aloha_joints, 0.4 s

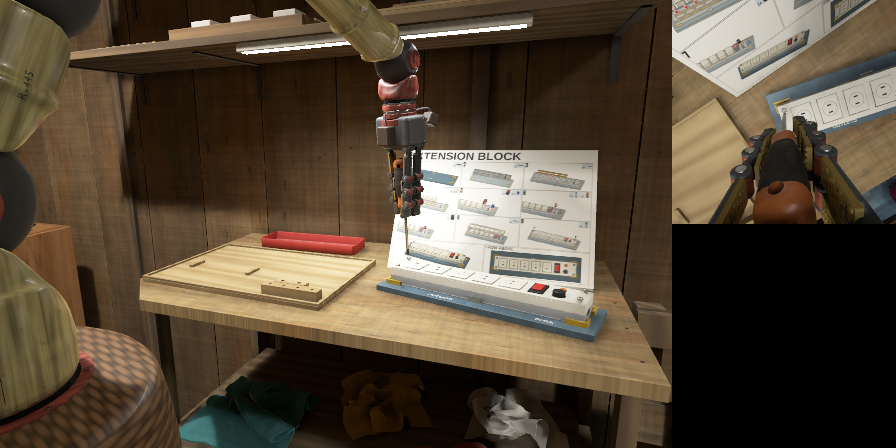R joints 4 24 23 71 0 57 -169, 729 -44 967, 9 -1 -100, -25 -97 -1, 27. Torso joints 140. Base. Camera -48 -530 1130, 74 64 -21, 65 -76 -2
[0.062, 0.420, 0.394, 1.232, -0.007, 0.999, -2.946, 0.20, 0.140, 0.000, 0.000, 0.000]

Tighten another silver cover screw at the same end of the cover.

[0.062, 0.438, 0.394, 1.220, -0.008, 0.995, -2.831, 0.00, 0.140, 0.000, 0.000, 0.000]
